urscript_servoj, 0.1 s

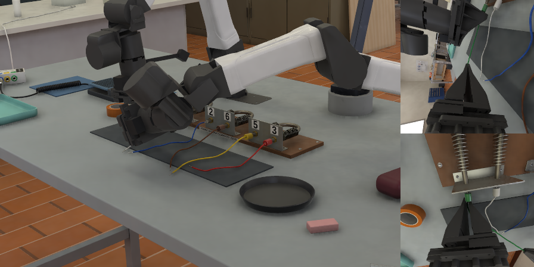R joints -1 17 108 58 85 0, 332 -290 842, -7 10 -99, 3 99 9, 6. L joints 35 73 33 25 29 63, 456 -187 896, -20 -93 -32, -10 34 -93, 1. Camera 1302 758 1293, -68 -65 -33, -68 73 -4
servoj([-0.0235, 0.3048, 1.8928, 1.0167, 1.4759, 0.0042]) # right
rq_move(233) # right
servoj([0.6171, 1.2793, 0.5692, 0.4339, 0.5083, 1.0969]) # left
rq_move(250) # left

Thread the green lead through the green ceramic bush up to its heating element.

servoj([0.6170, 1.2795, 0.5691, 0.4339, 0.5075, 1.0969]) # left
rq_move(255) # left
